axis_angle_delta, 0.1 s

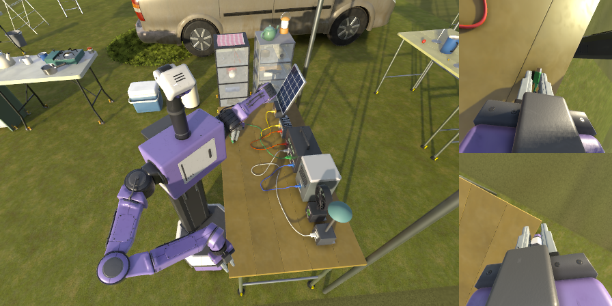R 455 -172 115, 37 -2 -93, -7 -100 -1, 24. L -111 465 27, 17 -51 -84, -38 -82 43, 18. Base. Camera 677 -330 1154, -48 45 -75, 72 69 -4

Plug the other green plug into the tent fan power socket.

right position: -0.1 0.0 0.1
left position: -0.4 -0.9 -0.4; rotation: 0.74 -0.67 0.00 1.0; gripper: 1.7
base: 0.0 0.0 0.0
